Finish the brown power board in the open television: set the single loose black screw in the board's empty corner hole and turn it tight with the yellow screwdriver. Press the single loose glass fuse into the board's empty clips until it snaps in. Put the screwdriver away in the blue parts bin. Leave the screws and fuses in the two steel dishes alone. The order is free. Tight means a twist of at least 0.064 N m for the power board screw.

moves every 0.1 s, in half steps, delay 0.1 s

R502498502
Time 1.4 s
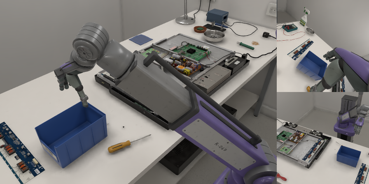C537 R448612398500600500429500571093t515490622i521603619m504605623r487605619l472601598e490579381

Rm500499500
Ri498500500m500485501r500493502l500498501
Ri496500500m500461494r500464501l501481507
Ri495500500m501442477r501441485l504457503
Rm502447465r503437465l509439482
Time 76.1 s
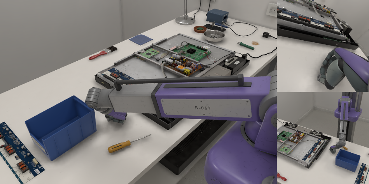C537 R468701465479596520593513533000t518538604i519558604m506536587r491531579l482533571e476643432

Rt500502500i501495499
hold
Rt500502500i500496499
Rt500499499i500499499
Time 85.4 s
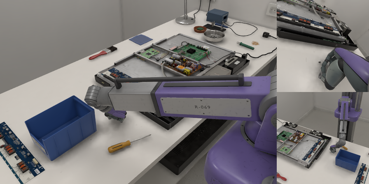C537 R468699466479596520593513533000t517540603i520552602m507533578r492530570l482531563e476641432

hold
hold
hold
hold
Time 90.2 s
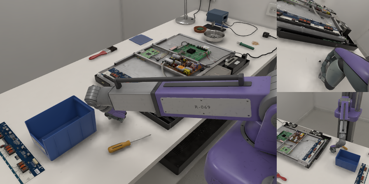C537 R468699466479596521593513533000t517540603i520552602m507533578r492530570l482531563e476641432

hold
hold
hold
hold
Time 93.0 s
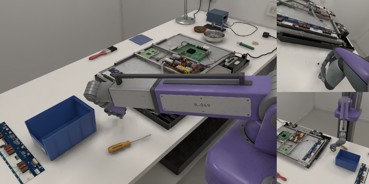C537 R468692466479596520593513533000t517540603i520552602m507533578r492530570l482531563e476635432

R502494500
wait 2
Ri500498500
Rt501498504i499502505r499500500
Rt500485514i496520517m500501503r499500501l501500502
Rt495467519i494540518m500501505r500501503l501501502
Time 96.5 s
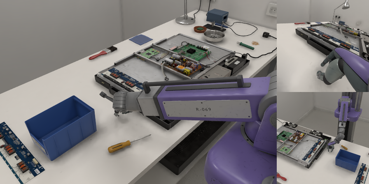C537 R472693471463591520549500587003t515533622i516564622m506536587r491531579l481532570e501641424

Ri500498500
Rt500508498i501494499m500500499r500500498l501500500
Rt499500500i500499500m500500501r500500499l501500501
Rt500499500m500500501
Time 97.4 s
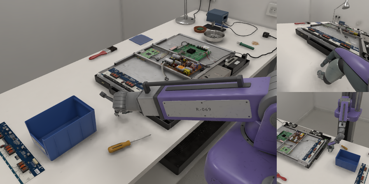C537 R472693471463591520549500587001t515533622i516562622m506536587r491532578l482532571e501641424

R502510500
R502512502502500500500
R502512502
R502508500
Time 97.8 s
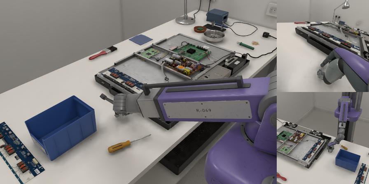C537 R472696471463591521549499587001t515533622i516562622m506536587r491532578l482532571e501643424

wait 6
R502500502
hold
hold
R502498500
hold
hold
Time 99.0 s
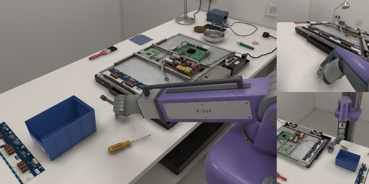C537 R473697471463590521549499587001t516533622i516562622m506536587r491532578l482532571e501644424

hold
hold
hold
hold
hold
hold
R502500502
R502502502
hold
R502498500
Rt499500500
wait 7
Rt500503500i501497499
Rt500504500i501495499
Rt500504500i501497499
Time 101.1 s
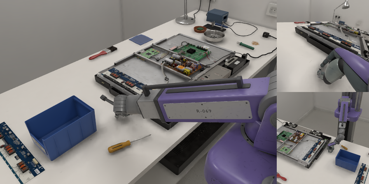C537 R473697471463591521549499587000t515535622i516559622m506536587r491532578l482532571e501644424

Rt500504500i499504501
Rt500503500
Rt500503500i499505501
Rt500504500i500499500
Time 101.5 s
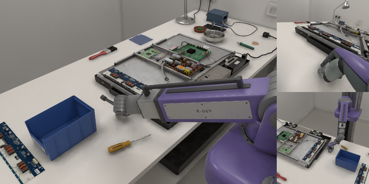C537 R473697471463591521549499587000t516539622i516563622m506536587r491532578l482532571e501644424

Ri501496499
Rt499504500
Rt499504500i500497500m500500499
Ri499504501
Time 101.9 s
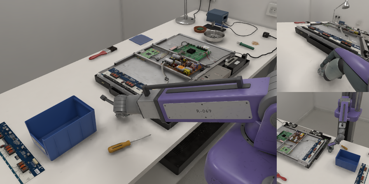C537 R473697471463591521549499587000t516540623i516559622m506537588r491532578l482532571e502644424

hold
Ri500501500
Ri500496499
Ri500496499
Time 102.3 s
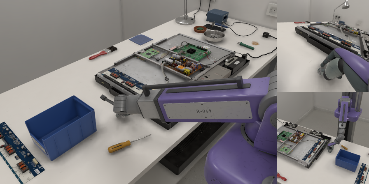C537 R473697470463591521549499587000t516541623i516561622m506537587r491532578l482532571e502644424

Ri500502500
Ri499504501
Ri499505501
hold
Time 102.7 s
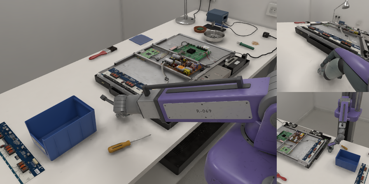C537 R473697470463591521549499587000t516541623i515564623m506537587r491532578l482532571e502644424

Ri500499500
Ri501496499
Ri501495499
hold
Ri499503501
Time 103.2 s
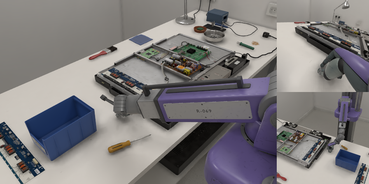C537 R473697470463591521549499587000t516541623i516560622m506537587r491532578l482532571e502644424

hold
hold
Ri500498500
Ri501496499
Ri501495499
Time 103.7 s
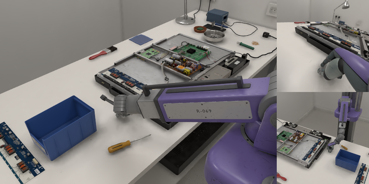C537 R473697470463591521549499587000t516541623i516560622m506537587r491532578l482532571e502644424

hold
Ri499504501
hold
Ri499504501
Ri500498500
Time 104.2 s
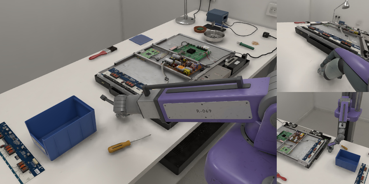C537 R473697471463591521549499587000t516541623i516563622m506537587r491532578l482532571e502644424

Ri501496499
Ri501495499
hold
Ri499504501
hold
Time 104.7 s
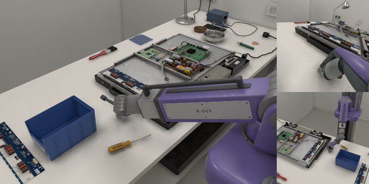C537 R473697470463591521549499587000t516541623i517558621m506537587r491532578l482532571e502644424

Ri499503501
Ri500497500
Ri501496499
Ri501495499
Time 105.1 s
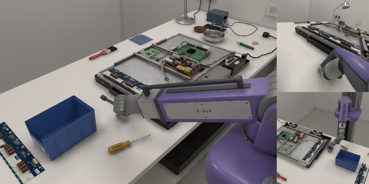C537 R473697471463591521549499587000t516541623i516561622m506537587r491532578l482532571e502644424

hold
Ri499504501
Ri499503501
Ri500499500
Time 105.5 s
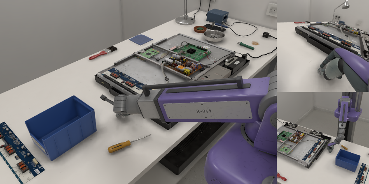C537 R473697471463591521549499587000t516541623i516561622m506537587r491532578l482532571e502644424

hold
Ri501496499
Rt499494499i500502501
R500498502t499490498i499506501
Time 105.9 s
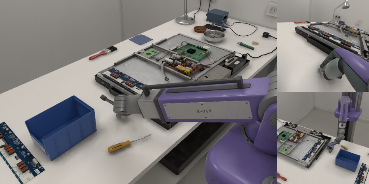C537 R473697471463591521549499587000t516539622i517558621m506537587r491532578l482532571e502644424

R500492502t499489498
R502482500t499493499
R502474500497500495500t500499500i500501500
R498470502491500486500
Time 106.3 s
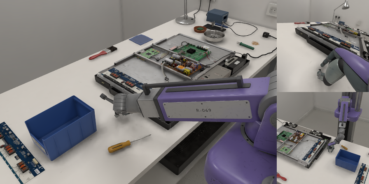C537 R473694470464591520549499587004t515530621i516563622m506537587r491532578l482532571e501641424

R497472505485500479500t500502501
R497478503484500475500
R498486500490500480500
R500492500
